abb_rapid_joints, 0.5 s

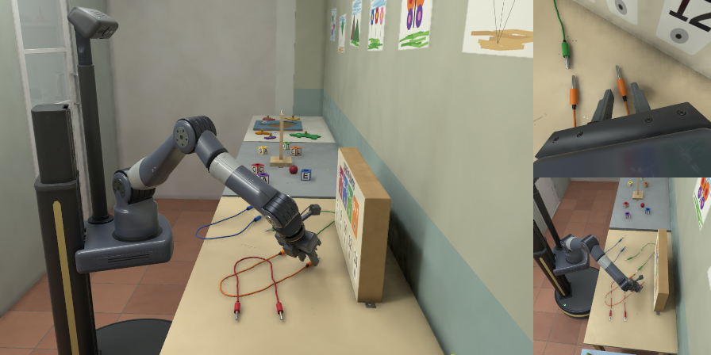R joints 57 60 51 38 72 -102, 501 -437 27, 50 31 -81, 53 -85 -1, 34. Torso joints 378. Base. Camera 22 -1516 612, 30 91 -29, 95 -31 1
MoveAbsJ [56.9,60.4,51.0,38.1,72.3,-101.8], vmax, fine, tool0;
g_MoveTo 33.6;
Set_torso [377.5];
Set_base [0.0,0.0,0.0];

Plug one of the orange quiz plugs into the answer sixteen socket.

MoveAbsJ [56.3,61.2,51.4,38.4,71.0,-102.2], vmax, fine, tool0;
Set_base [0.0,0.1,0.0];
